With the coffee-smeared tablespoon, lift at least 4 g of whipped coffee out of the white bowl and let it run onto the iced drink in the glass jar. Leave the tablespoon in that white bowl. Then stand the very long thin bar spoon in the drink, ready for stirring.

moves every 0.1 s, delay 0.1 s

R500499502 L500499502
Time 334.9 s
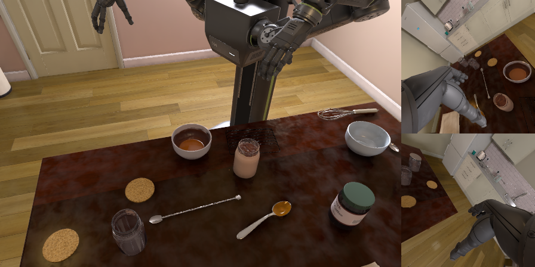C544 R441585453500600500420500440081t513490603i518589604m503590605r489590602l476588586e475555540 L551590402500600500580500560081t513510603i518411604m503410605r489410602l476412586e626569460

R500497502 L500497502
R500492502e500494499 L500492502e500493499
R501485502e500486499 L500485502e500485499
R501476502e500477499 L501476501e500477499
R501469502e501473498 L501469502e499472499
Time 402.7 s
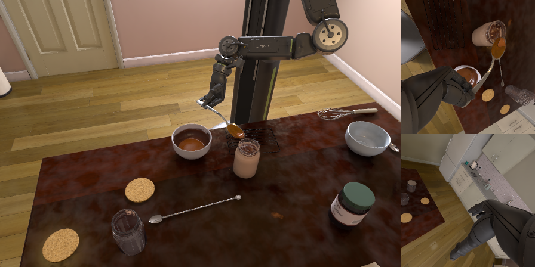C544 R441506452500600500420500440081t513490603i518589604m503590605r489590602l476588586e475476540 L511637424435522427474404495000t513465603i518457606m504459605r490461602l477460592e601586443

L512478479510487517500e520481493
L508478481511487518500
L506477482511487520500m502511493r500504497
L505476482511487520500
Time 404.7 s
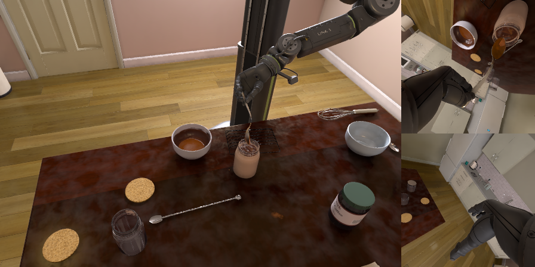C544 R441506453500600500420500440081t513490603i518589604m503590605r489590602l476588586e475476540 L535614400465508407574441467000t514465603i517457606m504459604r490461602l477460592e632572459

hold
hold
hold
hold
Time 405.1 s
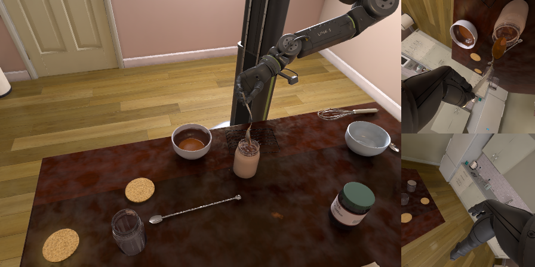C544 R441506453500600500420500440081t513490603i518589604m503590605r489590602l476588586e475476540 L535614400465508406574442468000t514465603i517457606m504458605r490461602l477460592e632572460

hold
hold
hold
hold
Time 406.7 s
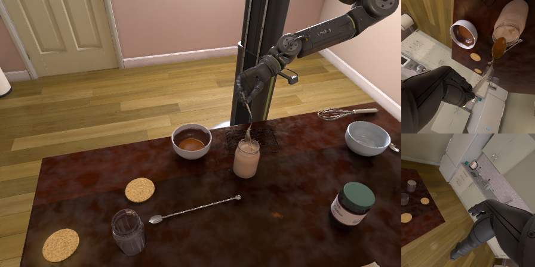C544 R441506453500600500420500440081t513490603i518589604m503590605r489590602l476588586e475476540 L535614400465508406574442468000t514465603i517457606m504458605r490461602l477460592e632572460

hold
hold
hold
hold
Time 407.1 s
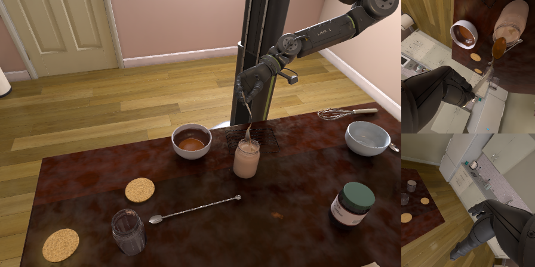C544 R441506453500600500420500440081t513490603i518589604m503590605r489590602l476588586e475476540 L535614400465508406574442468000t514465603i517457606m504458605r490461602l477460592e632572460

hold
hold
hold
hold
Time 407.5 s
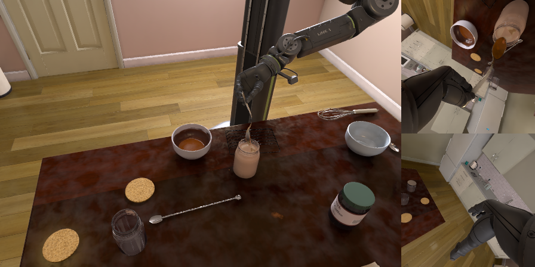C544 R441506453500600500420500440081t513490603i518589604m503590605r489590602l476588586e475476540 L535614400465508406574442468000t514465603i517457606m504458605r490461602l477460592e632572460

hold
hold
hold
hold
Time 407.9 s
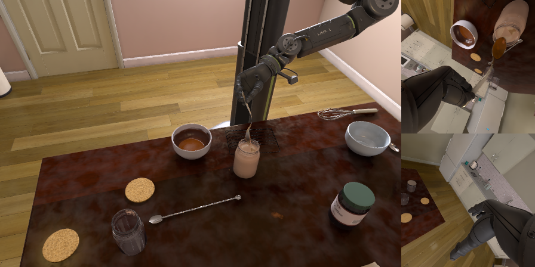C544 R441506453500600500420500440081t513490603i518589604m503590605r489590602l476588586e475476540 L535614400465508406574442468000t514465603i517457606m504458605r490461602l477460592e632572460

L492500505499504494500
L484501509497508488500
L476503512496511482500
L474504513496512479500
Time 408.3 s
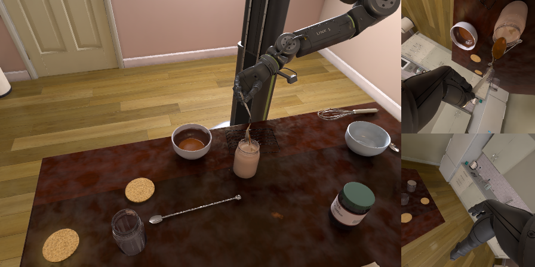C544 R441506453500600500420500440081t513490603i518589604m503590605r489590602l476588586e475476540 L531615402461509409567434465000t514465603i517457606m504458605r490461602l477460592e629569453

L474503513495512478500
L475503514495512478500
L475503516495513479500
L474504518495513479500
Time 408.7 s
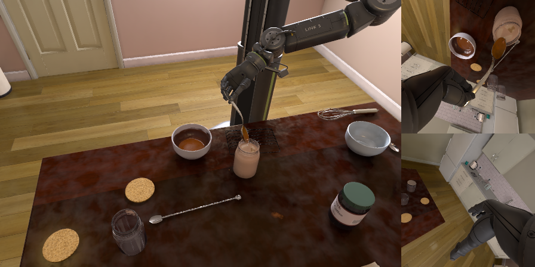C544 R441506452500600500420500440081t513490603i518589604m503590605r489590602l476588586e475476540 L522616406452515413545420461000t514465603i518457606m504458605r490461602l477460592e620563438

L471507523494515480500
L467509529494516481500
L463511536493518483500
L460512541493518484500
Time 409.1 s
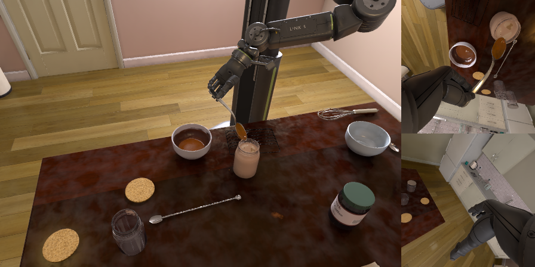C544 R441506453500600500420500440081t513490603i518589604m503590605r489590602l476588586e475476541 L512619414443520420521410462000t514465603i518457606m504459605r490461602l477460592e611570435

L458513544493519486500
L457513545493520488500
L455513547495521492500t500469482i497529481r500502499
L455512547497522495500
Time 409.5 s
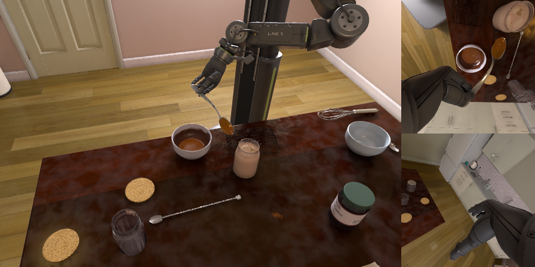C544 R441506453500600500420500440081t513490603i518589604m503590605r489590602l476588586e475476541 L501623425432523430503406466000t514465603i518457606m504458605r490461602l477460592e599582437

L455514546500522499500e465526510
L457516544503521502500
L463522538507518506500
L471529529510515508500
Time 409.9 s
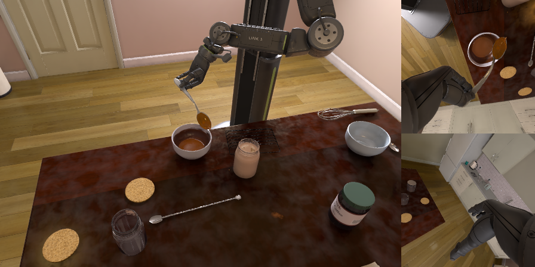C544 R441506453500600500420500440081t513490603i518589604m503590605r489590602l476588586e475476540 L485629441417524449494406466000t513465603i518457606m504458605r489461602l477460592e589590440

L483538518513510511500
L492544509515507512500
L499543503513503510500
L502539500509501507500
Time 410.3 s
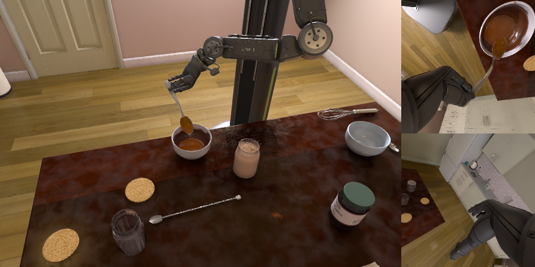C544 R441506453500600500420500440081t513490603i518589604m503590605r489590602l476588586e475476540 L480640446411521460499411455000t514465603i518457606m504458605r489461602l477460592e588592443

L502535500505500503500
L501532501
L501525502499500498500
L500518502495500497500
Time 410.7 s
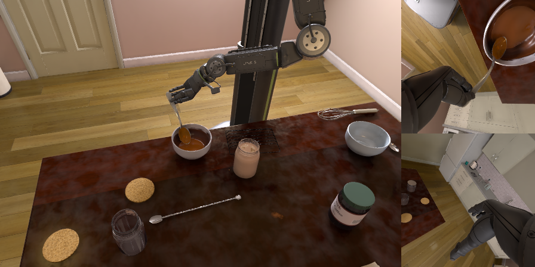C544 R441506453500600500420500440081t513490603i518589604m503590605r489590602l476588586e475476540 L480652445410520461503414450000t514465603i518457606m504458605r489461602l477460592e587594445

L500513502492500495500
L501512500491500493500e494510512
L502512500490500493500e493509511
L503512498490500492500e493508510
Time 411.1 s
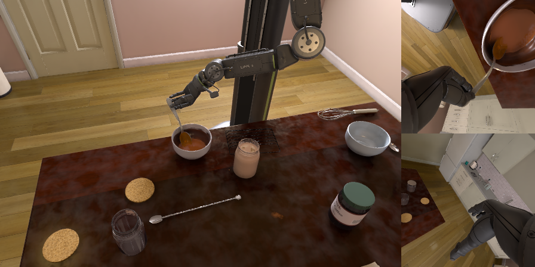C544 R441506453500600500420500440081t513490603i518589604m503590605r489590602l476588586e475476540 L480656445411521460498410456000t513465603i518457606m504458605r489460602l477460592e585597448

L503512497489500493500e493507508
L504512496490500493500
L504512496490500493500
L505511495490499493500
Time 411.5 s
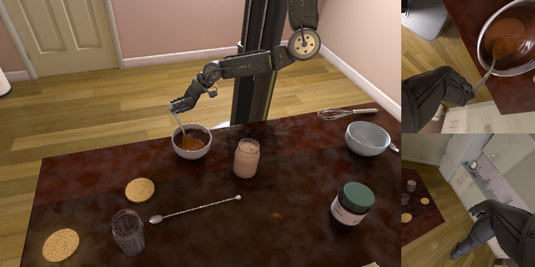C544 R441506453500600500420500440081t513490603i518589604m503590605r489590602l476588586e475476540 L481660444412523458491406466000t513465603i518457606m504458605r489460602l477460592e584599451

L504510495490499493500
L504509496489500493500
L503507498488500492500
L501505500486500491500
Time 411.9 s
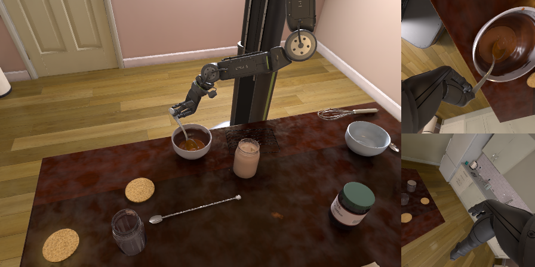C544 R441506453500600500420500440081t513490603i518589604m503590605r489590602l476588586e475476540 L482663442414525455484404476000t513465603i518457606m504458605r489461602l477460592e582600452

L499504503484500489500
L497502506482500487500
L495498509481500487500
L494492510481499487500
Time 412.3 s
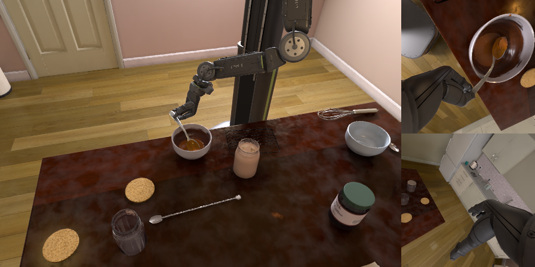C544 R441506453500600500420500440081t513490603i518589604m503590605r489590602l476588586e475476540 L482665443418527450471404495000t513465603i518457606m504458605r489461602l477460592e577603456

L494485510484499489500
L495481509487499491500
L497484507491500494500r501504498
hold
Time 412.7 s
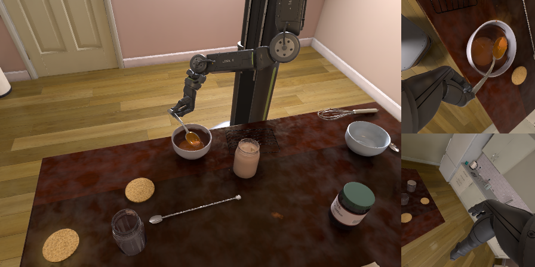C544 R441506453500600500420500440081t513490603i518589604m503590605r489590602l476588586e475476540 L480660445421528446461408509000t513465603i518457606m504458605r489461602l477460592e572604458

hold
hold
hold
hold
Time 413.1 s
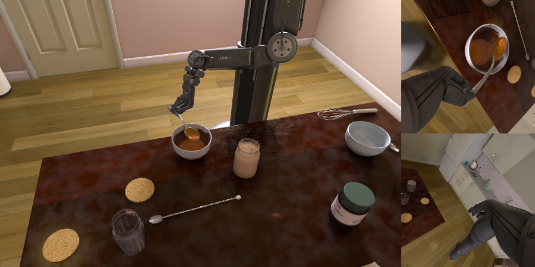C544 R441506453500600500420500440081t513490603i518589604m503590605r489590602l476588586e475476540 L480659446421528445460409511000t513465603i518457606m504458605r489461602l477460592e572604458

hold
hold
L501499500
hold
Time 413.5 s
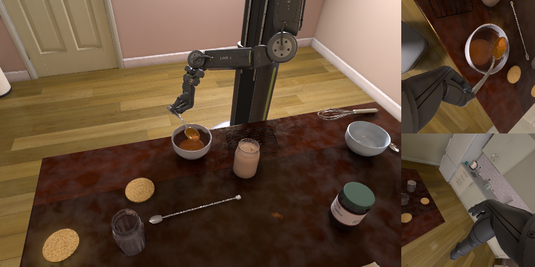C544 R441506453500600500420500440081t513490603i518589604m503590605r489590602l476588586e475476540 L480659446421528445460409511000t513465603i518457606m504458605r489461602l477460592e572604458

hold
hold
hold
hold
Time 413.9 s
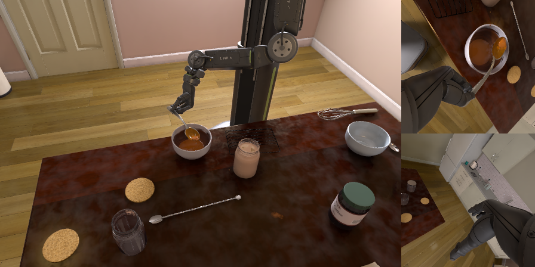C544 R441506453500600500420500440081t513490603i518589604m503590605r489590602l476588586e475476540 L480659445421528445460409511000t513465603i518457606m504458605r489461602l477460592e572604458

hold
hold
hold
hold
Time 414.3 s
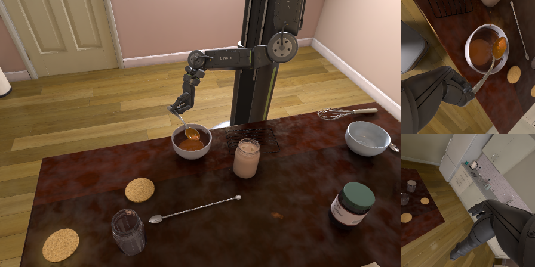C544 R441506453500600500420500440081t513490603i518589604m503590605r489590602l476588586e475476540 L480659445421528445460409511000t513465603i518457606m504458605r489461602l477460592e572604458

hold
hold
hold
hold
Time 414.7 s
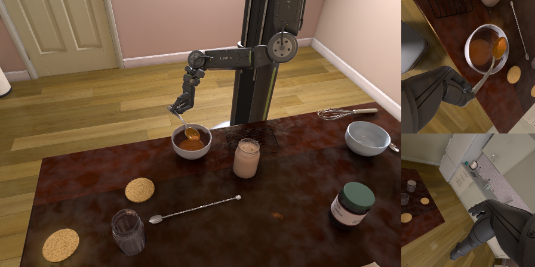C544 R441506453500600500420500440081t513490603i518589604m503590605r489590602l476588586e475476540 L480659445421528445460409511000t513465603i518457606m504458605r489461602l477460592e572604458

hold
L506492499499500501500
L513484497498500502500
L523473493498499503500
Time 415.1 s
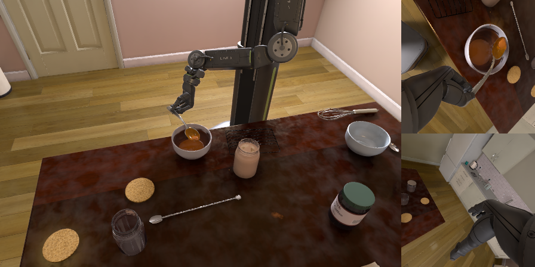C544 R441506453500600500420500440081t513490603i518589604m503590605r489590602l476588586e475476540 L481658445421527445461409512000t513465603i518457606m504458605r489461602l477460592e573604457

L531465490498498505500e536489486
L537463485498496506500e541486484
L540464480499494506500e541483484
L542469475500491506500
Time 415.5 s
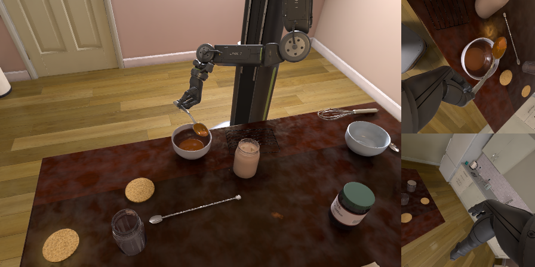C544 R441506453500600500420500440081t513490603i518589604m503590605r489590602l476588586e475476540 L490649442421523443465407512000t513465603i518457606m504458605r489461602l477460592e585600453

L542474471502488506500
L542480468504485506500
L541483466505483507500
L537484466506483508500
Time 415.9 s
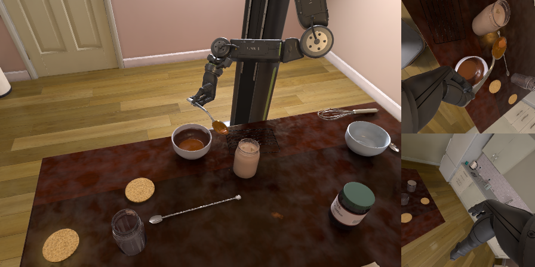C544 R441506453500600500420500440081t513490603i518589604m503590605r489590602l476588586e475476540 L503641432427520434469405505000t513465603i518457606m504458605r489461602l477460592e597593448

L531483468507484510500
L523481472509485513500
L517480476510486515500
L511478479511486518500
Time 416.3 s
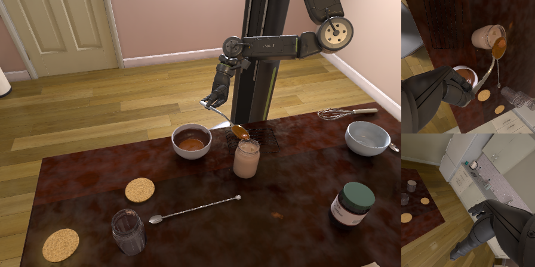C544 R441506452500600500420500440081t513490603i518589604m503590605r489590602l476588586e475476540 L513636422437519424480402492000t513465603i518457606m504458605r489461602l477460592e604586444

L507477481511487519500
L505476483511487520500
L505476483511488520500
L507478484510488520500
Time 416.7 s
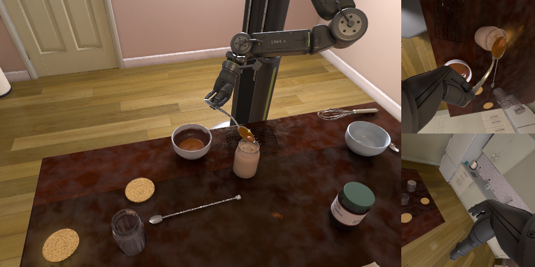C544 R441506453500600500420500440081t513490603i518589604m503590605r489590602l476588586e475476540 L516628414446516417506403477000t513465603i518457606m504458605r489461602l477460592e609580442

L509479484510489521500e518483500
L512481485509489521500
L514482486509489522500
L518484487508490522500
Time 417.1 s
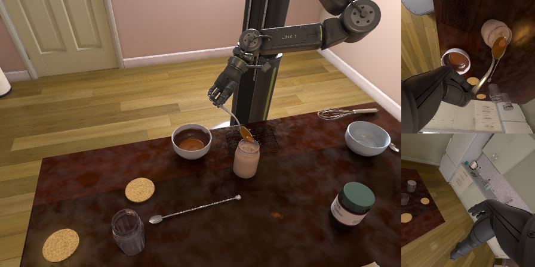C544 R441506452500600500420500440081t513490603i518589604m503590605r489590602l476588586e475476541 L519623410452514413527408470000t513465603i518457606m504458605r489461602l477460592e615574442

L521485487507490523500
L523487488506490523500
L525487488506490523500
L526488489506490523500
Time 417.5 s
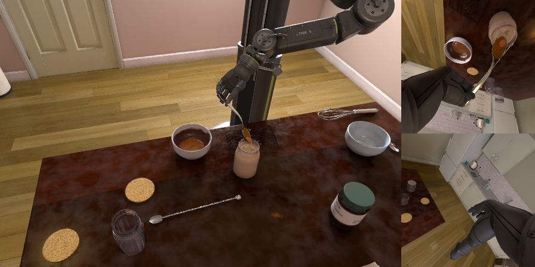C544 R441506453500600500420500440081t513490603i518589604m503590605r489590602l476588586e475476541 L525618405459511410551421467000t513465603i518457606m504458605r489461602l477460592e624571447

L526489489505490523500
L524490490504491520500
L520492492503493516500
hold
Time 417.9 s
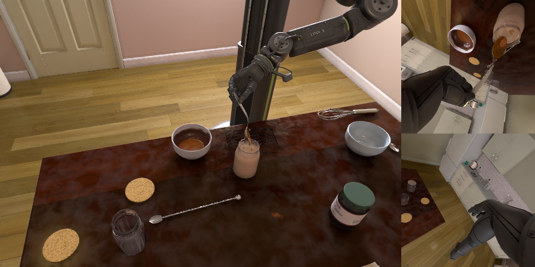C544 R441506453500600500420500440081t513490603i518589604m503590605r489590602l476588586e475476540 L533615401466508406571438469000t513465603i518457606m504458605r489461602l477460592e630574459

hold
L502498500500499502500
hold
hold
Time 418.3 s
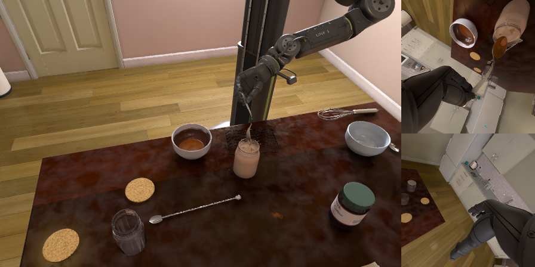C544 R441506453500600500420500440081t513490603i518589604m503590605r489590602l476588586e475476540 L535614400468507406576443470000t513465603i518457606m504458605r489461602l477460592e631575462

hold
hold
hold
hold
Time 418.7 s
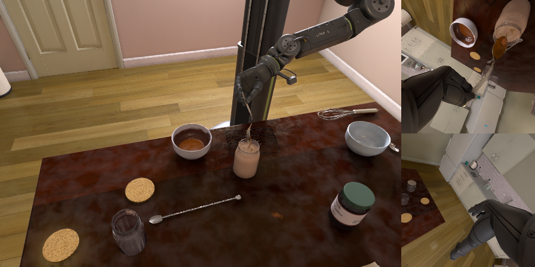C544 R441506453500600500420500440081t513490603i518589604m503590605r489590602l476588586e475476540 L535614400468507406576443470000t513465603i518457606m504458605r489461602l477460592e631575462

hold
hold
hold
hold
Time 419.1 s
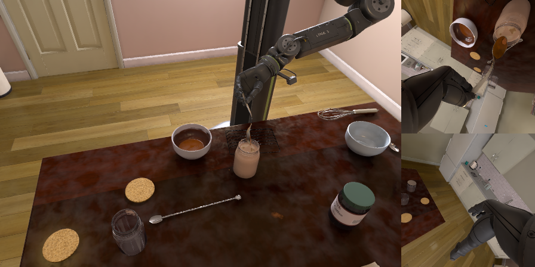C544 R441506453500600500420500440081t513490603i518589604m503590605r489590602l476588586e475476540 L535614400468507406576443470000t513465603i518457606m504458605r489461602l477460592e631575462

hold
hold
hold
hold
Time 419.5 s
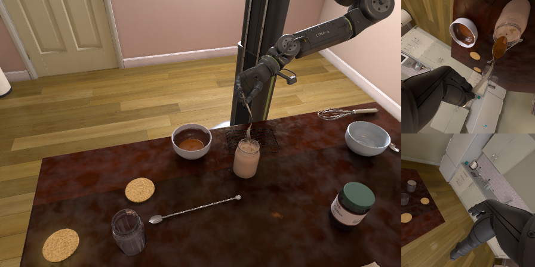C544 R441506453500600500420500440081t513490603i518589604m503590605r489590602l476588586e475476540 L535614400468507406576443470000t513465603i518457606m504458605r489461602l477460592e631575462

hold
hold
hold
hold
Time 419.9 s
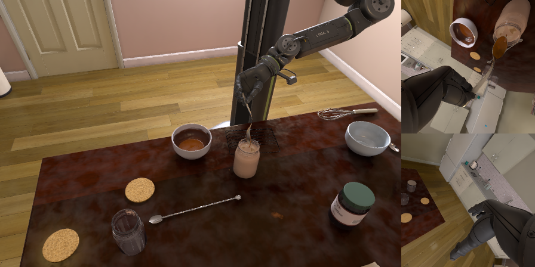C544 R441506453500600500420500440081t513490603i518589604m503590605r489590602l476588586e475476540 L535614400468507406576443470000t513465603i518457606m504458605r489461602l477460592e631575462

L500499502
hold
hold
hold
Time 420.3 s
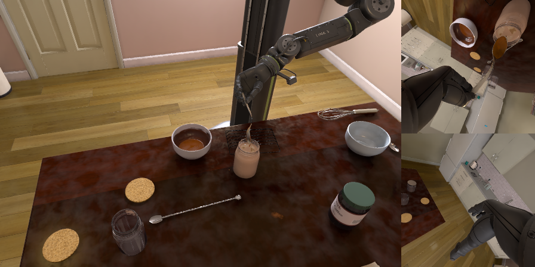C544 R441506453500600500420500440081t513490603i518589604m503590605r489590602l476588586e475476540 L535614400468507406576443470000t513465603i518457606m504458605r489461602l477460592e631575462

hold
hold
hold
hold
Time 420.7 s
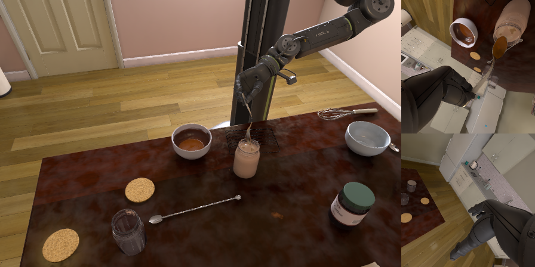C544 R441506453500600500420500440081t513490603i518589604m503590605r489590602l476588586e475476540 L535614400468507406576443470000t513465603i518457606m504458605r489461602l477460592e631575462

hold
hold
hold
hold
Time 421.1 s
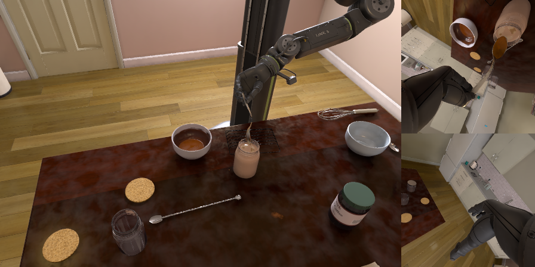C544 R441506453500600500420500440081t513490603i518589604m503590605r489590602l476588586e475476540 L535614400468507406576443470000t513465603i518457606m504458605r489461602l477460592e631575462

hold
hold
hold
hold
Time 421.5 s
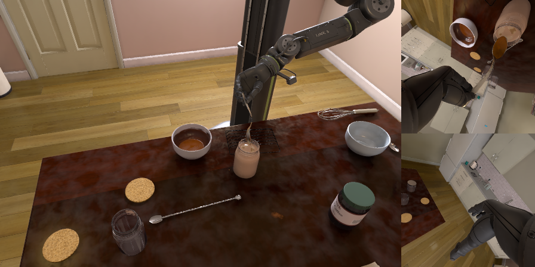C544 R441506453500600500420500440081t513490603i518589604m503590605r489590602l476588586e475476540 L535614400468507406576443470000t513465603i518457606m504458605r489461602l477460592e631575462

hold
hold
Lt499469481r501505498
hold
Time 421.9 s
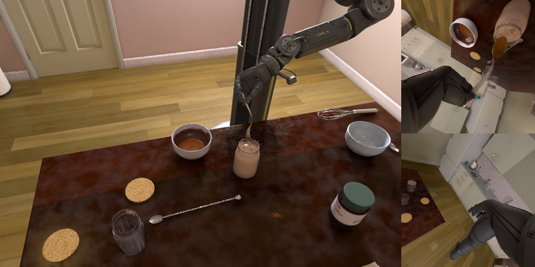C544 R441506453500600500420500440081t513490603i518589604m503590605r489590602l476588586e475476540 L535614400468507406576443470000t513465603i518457606m504458605r489461602l477460592e631575462

hold
Lr502506497
L498499503499501498500
L494500505498503495500
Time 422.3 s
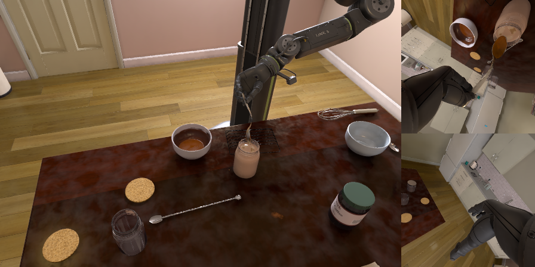C544 R441506453500600500420500440081t513490603i518589604m503590605r489590602l476588586e475476540 L535614400468507406576443470000t513465603i518457606m504458605r489461602l477460592e631575462

L487501508497505490500
L480502511496508485500
L476503513495510481500e482484457
L473503514494511478500
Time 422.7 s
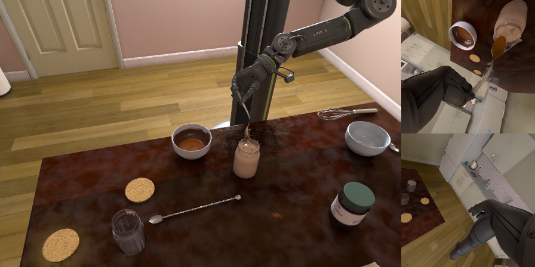C544 R441506453500600500420500440081t513490603i518589604m503590605r489590602l476588586e475476540 L530615402463507407568434468000t513465603i518457606m504458605r489461602l477460592e628572453

L473503514494512478500
L472503516494512477500
L472505519493513478500
L469507524493514479500
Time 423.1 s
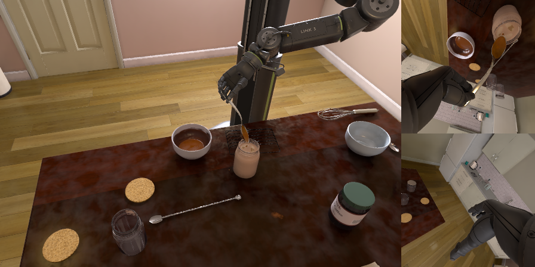C544 R441506452500600500420500440081t513490603i518589604m503590605r489590602l476588586e475476540 L521617407455511412547418466000t513465603i518457606m504458605r489462602l477460592e619569441

L466509530492516481500
L462511537492517482500
L459513541492519484500
L457513545492520486500
